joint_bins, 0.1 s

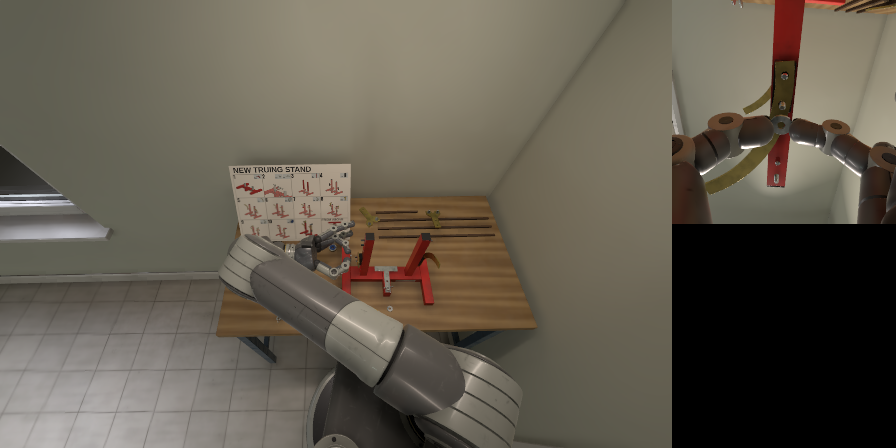R joints -72 86 -21 72 -68 117 21, 434 221 157, 20 -98 -5, 98 21 -2, 12, tips 0 -21 158, 30 102 173, 0 14 160, -30 101 174. Torso joints 974. Base. Camera 9 172 981, 54 12 -83, 22 -98 0

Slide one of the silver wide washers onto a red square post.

128 129 127 128 128 129 128 0 128 128 128 128 128 128 128 128 128 128 128 128 128 128 128 128
